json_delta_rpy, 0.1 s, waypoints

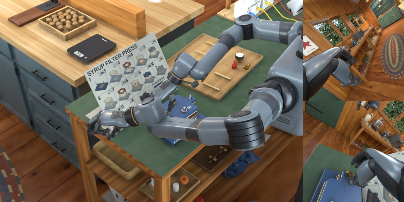R 518 177 139, 1 1 -100, 48 88 1, 42, tips 17 18 124, 26 76 125, 6 76 124, -13 40 67. L 546 508 267, 37 24 -90, -77 -45 -44, 46, tips 17 -15 124, 26 -78 125, 6 -78 125, -13 -40 67. Base. Camera -220 1238 1294, 46 -61 -65, -81 -58 -3

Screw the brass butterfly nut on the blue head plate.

{"right": {"position": {"x": -6.9, "y": 21.0, "z": 0.0}, "rotation": {"roll": -0.1, "pitch": 0.0, "yaw": 0.3}, "thumb": {"thumb_x": 0.2, "thumb_y": 0.1, "thumb_z": 0.1}, "index": {"index_x": 0.0, "index_y": 0.3, "index_z": 0.1}, "middle": {"middle_x": 0.0, "middle_y": 1.4, "middle_z": 0.0}, "ring": {"ring_x": 0.0, "ring_y": 0.0, "ring_z": 0.1}}, "left": {"position": {"x": -0.1, "y": 0.4, "z": -0.3}, "rotation": {"roll": 0.0, "pitch": -0.4, "yaw": -0.2}, "thumb": {"thumb_x": -0.3, "thumb_y": 0.9, "thumb_z": -0.8}, "index": {"index_x": -0.4, "index_y": 0.2, "index_z": 0.0}, "middle": {"middle_x": 0.0, "middle_y": -1.0, "middle_z": 0.0}, "ring": {"ring_x": -0.2, "ring_y": -0.4, "ring_z": -0.4}}}
